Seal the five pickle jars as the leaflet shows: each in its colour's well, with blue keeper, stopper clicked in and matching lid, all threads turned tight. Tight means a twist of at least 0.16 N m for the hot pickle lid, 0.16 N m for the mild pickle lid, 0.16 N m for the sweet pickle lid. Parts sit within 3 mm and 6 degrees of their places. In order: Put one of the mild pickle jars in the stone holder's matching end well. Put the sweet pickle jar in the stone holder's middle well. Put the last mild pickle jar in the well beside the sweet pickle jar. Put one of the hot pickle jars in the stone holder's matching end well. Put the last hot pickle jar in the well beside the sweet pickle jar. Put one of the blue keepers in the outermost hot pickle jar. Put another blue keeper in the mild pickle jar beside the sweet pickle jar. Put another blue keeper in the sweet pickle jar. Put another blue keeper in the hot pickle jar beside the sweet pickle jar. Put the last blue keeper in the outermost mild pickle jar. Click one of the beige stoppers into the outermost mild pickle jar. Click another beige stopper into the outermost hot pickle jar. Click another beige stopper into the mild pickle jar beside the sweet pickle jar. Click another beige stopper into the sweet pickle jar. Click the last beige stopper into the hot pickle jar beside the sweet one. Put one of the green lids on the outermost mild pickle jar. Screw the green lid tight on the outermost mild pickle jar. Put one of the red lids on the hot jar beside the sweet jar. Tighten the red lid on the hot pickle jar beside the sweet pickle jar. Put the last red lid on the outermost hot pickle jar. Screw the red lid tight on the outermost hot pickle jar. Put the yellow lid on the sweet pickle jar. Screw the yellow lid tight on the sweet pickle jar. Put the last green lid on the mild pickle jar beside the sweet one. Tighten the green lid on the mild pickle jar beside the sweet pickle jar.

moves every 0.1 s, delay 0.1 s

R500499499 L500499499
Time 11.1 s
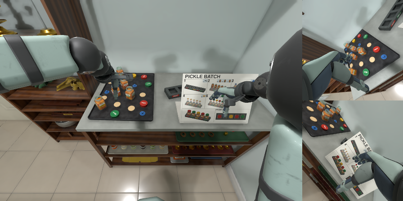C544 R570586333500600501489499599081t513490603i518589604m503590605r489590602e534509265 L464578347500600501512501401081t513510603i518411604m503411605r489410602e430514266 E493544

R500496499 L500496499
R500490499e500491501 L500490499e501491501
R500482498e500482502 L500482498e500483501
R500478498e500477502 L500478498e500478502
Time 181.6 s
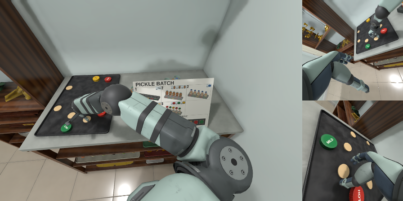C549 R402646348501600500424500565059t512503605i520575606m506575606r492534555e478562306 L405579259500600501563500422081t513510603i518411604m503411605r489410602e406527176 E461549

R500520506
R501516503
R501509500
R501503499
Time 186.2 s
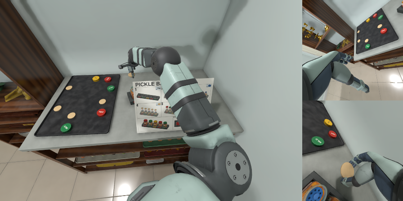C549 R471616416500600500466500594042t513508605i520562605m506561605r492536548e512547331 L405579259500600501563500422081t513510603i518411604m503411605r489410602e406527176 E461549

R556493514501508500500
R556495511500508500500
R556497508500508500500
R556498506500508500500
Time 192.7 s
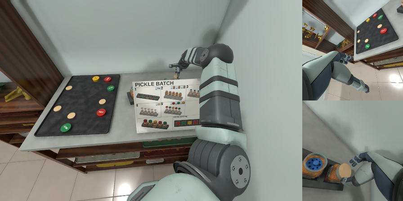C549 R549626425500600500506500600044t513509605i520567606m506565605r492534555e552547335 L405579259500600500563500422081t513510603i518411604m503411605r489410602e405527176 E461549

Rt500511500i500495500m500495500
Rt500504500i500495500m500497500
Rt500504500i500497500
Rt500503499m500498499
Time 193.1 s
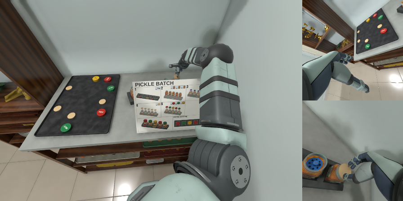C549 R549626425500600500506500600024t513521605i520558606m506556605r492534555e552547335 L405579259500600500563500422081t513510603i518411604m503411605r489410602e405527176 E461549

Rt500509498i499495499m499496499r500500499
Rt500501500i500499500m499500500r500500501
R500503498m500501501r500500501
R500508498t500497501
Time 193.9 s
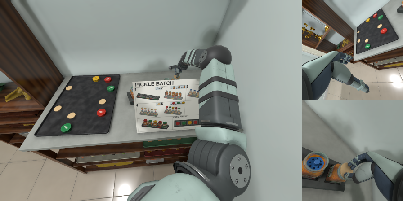C549 R549628426500600501506499600019t513523605i520554605m505555605r492534556e552549337 L405579259500600501563501422081t513510603i518411604m503411605r489410602e405527176 E461549

R501516499
R502514499t501501500
R502508499i500501500
R502502499t502500500
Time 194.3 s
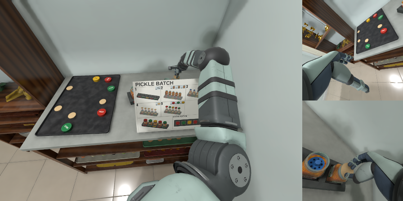C548 R549628427500600501506499600019t511524604i520555605m505555605r492534555e552550339 L405579260500600501563501422081t513510603i518411604m503411605r489410602e405527178 E461549

R502496499i501501500
R502492499t503500501m500501501
R501491498
R500493497t500500501
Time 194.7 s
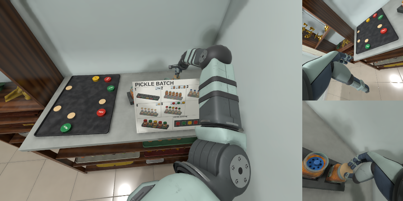C549 R549627425500600500506500600019t513523604i520556605m505555605r492534555e552548335 L405579259500600500563500422081t513510603i518411604m503411605r489410602e405527176 E461549

Rt499500499i499499500m500499499
Rt499500499
hold
hold
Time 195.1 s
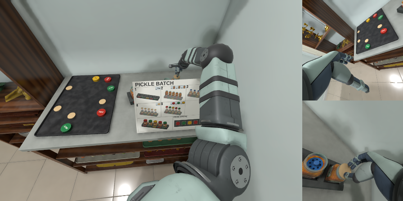C549 R549626425500600500506500600019t513524604i520555605m505555605r492534555e552547336 L405579259500600501563500422081t513510603i518411604m503411605r489410602e405527176 E461549

R490495496t500497500i500503500m500503500
R479491493500501500500t500494500i500506500m500506500
R469488492500502500500t500491500i500509500m500509500
R467488491500503499500t500489500i500510500m500511500
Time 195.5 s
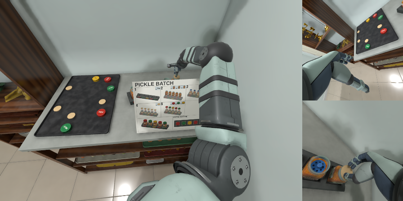C549 R545624424500600500506500600024t513521604i520558605m505558605r492534555e550545335 L405579259500600500563500422081t513510603i518411604m503411605r489410602e405527176 E461549

R472489492t500489500i500511500m500511500
R481492494500501500500t500488500i500511500m500511500
R490496497i500509500m500508500
R498499498i500505500
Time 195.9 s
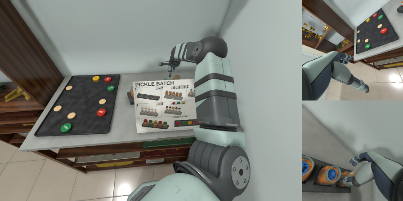C549 R534620422500600500509500600050t513508604i520571605m505571605r492534555e544541334 L405579259500600500563500422081t513510603i518411604m503411605r489410602e406527176 E461549

hold
hold
hold
B504502503
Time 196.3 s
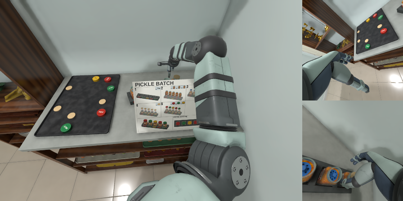C549 R533620422500600500510500600059t513503604i520575605m505575605r492534555e544541334 L405579259500600500563500422081t513510603i518411604m503411605r489410602e405527176 E461549

B511506508
B520511514
B527515519
B534519524
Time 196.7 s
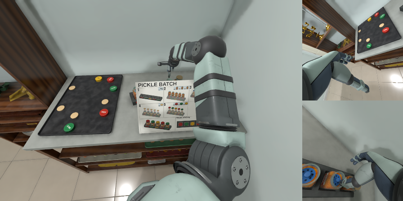C549 R532620422500600500510500600060t513503604i520575605m505575605r492534555e541541334 L404578259499600501563501422081t513510603i518411604m503411605r489410602e403527177 E461549

B541523529
B547526533
B551529536
B555532539
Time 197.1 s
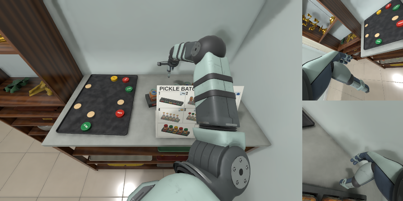C549 R533620422500600500510500600060t513503604i520576605m505575605r492534555e543541334 L405579259500600500563500422081t513510603i518411604m503411605r489410602e405527176 E461549

B556533540
B558534542
B558534542
B557533542
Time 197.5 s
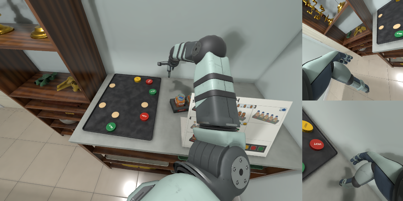C549 R533620422500600500510500600060t513503604i520576605m505575605r492534555e543541333 L405579259500600500563500422081t513510603i518411604m503411605r489410602e405527175 E461549

B555532540
B552530537
B548528534
B543524531
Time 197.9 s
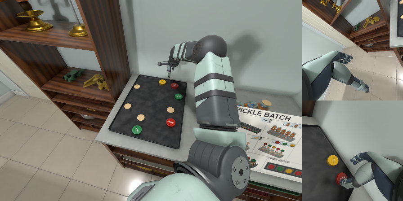C549 R533620422500600500510500600060t513503604i520576605m505575605r492534555e544540333 L405579259500600500563500422081t513510603i518411604m503411605r489410602e406527175 E461549

B537520527
B531517522
B522513516
B514508510
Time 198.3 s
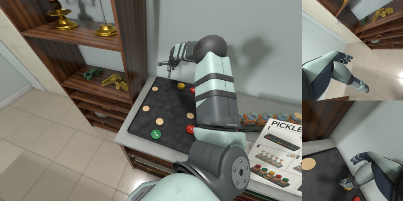C549 R534620421500600500510500600060t513503604i520576605m505575605r492534555e545540333 L405579259500600500563500422081t513510603i518411604m503411605r489410602e406527175 E461549

B506503504
hold
hold
hold
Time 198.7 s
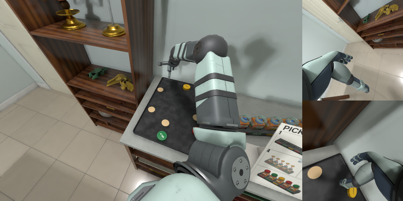C549 R534620421500600500510500600060t513503604i520576605m505575605r492534555e545540333 L405579258500600501563500422081t513510603i518411604m503411605r489410602e406527175 E461549

hold
hold
hold
hold
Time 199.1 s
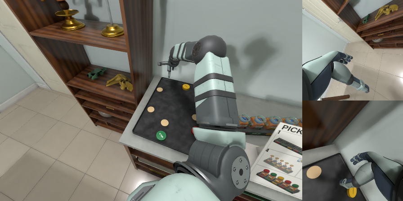C549 R533620422500600500510500600060t513503604i520576605m505575605r492534555e544541334 L405579259500600500563500422081t513510603i518411604m503411605r489410602e405527176 E461549

hold
hold
hold
R494508497
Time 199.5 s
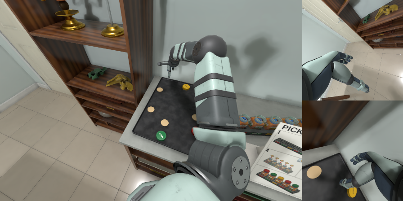C549 R533620422500600500510500600060t513503604i520576605m505575605r492534555e543541334 L405579259500600501563500422081t513510603i518411604m503411605r489410602e405527176 E461549

R487517494
R480527491
R476532490
R476534490
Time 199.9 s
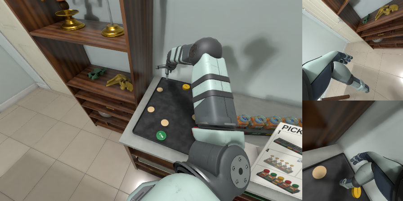C549 R529627420500600500510500600060t513503604i520576605m505575605r492534555e541543335 L405579259500600501563500422081t513510603i518411604m503411605r489410602e405527176 E461549

R479530491
R484523493
R490515494
R495507496
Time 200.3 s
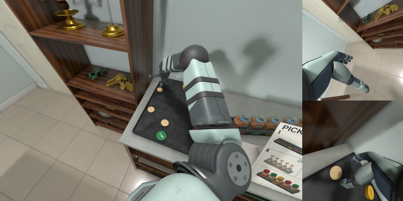C549 R520640417500600500510500600060t513503604i520576605m505575605r492534555e535549337 L405579259500600500563500422081t513510603i518411604m503411605r489410602e405527176 E461549

R498501498
hold
hold
R501508499
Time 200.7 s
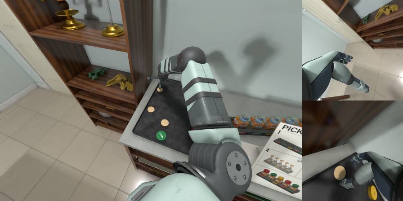C549 R518642416500600500510500600060t513503604i520576605m505575605r492534555e534550338 L405579259500600501563500422081t513510603i518411604m503411605r489410602e405527176 E461549

R501518499
R501525499
R500525500
R500520499
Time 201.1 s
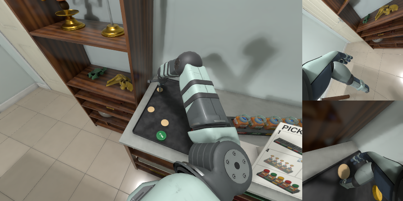C549 R518649416500600500510500600060t513503604i520576605m505575605r492534555e533555339 L405579259500600501563500422081t513510603i518411604m503411605r489410602e405527176 E461549

R500513498
R500506499
R500502499
hold
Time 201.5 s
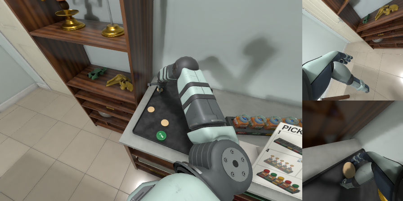C549 R518654417500600500509500600060t513503604i520576605m505575605r492534555e532560340 L405579259500600501563500422081t513510603i518411604m503411605r489410602e405527176 E461549

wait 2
Rt500505500i500497500m500496500
Rt500506500i500495500m500495500
Rt500506500i500495500m500495500
Rt500505500i500495500m500495500
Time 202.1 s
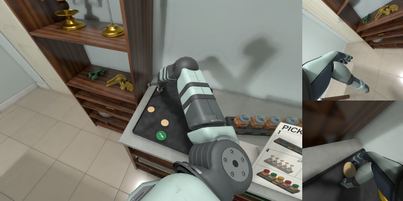C549 R518655417500600500509500600053t513507604i520573605m505572605r492534555e532560340 L405579259500600501563500422081t513510603i518411604m503411605r489410602e405527176 E461549

Rt500505500i500495500m500495500
Rt500504500i500495500m500495500
Rt499500500i500495500m500498500
Rt500499500i500495500m500501500
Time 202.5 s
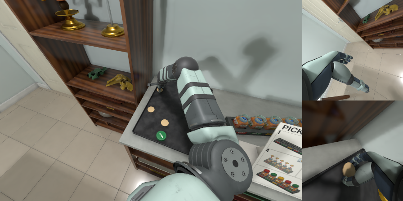C549 R518655417500600500509500600044t513511604i520567605m505568605r492534555e532560340 L405579259500600501563500422081t513510603i518411604m503411605r489410602e405527176 E461549

Rt500503500i500499500m500499500
Rt501509500i500499500m500497500r500500498
R501496499t501510499
R501491499i500497499m500496499r500500497
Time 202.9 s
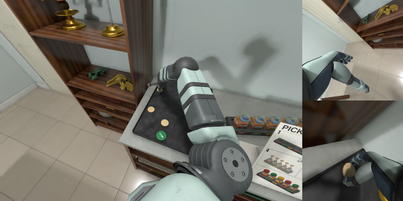C549 R518655417500600500509500600043t513511605i520566606m505567605r492534555e532560340 L405579259500600501563500422081t513510603i518411604m503411605r489410602e405527176 E461549

R502483497500502500500i500496499m500495499
R503475494500504500500i499495499r500500498
R505472488500508500500r500500498
R508474482500513500500
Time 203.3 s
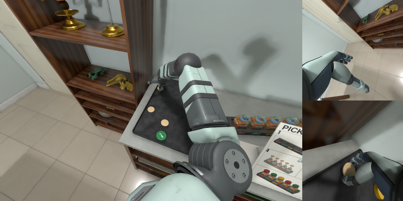C549 R519649416500600500512500599042t513512604i520566605m505567605r492534552e533555339 L405579259500600500563500422081t513510603i518411604m503411605r489410602e405527176 E461549

R510477478500516500500i500497500r500500498
R511479478500517500500
R512479478500518500500
R512479477500518499500r500501499
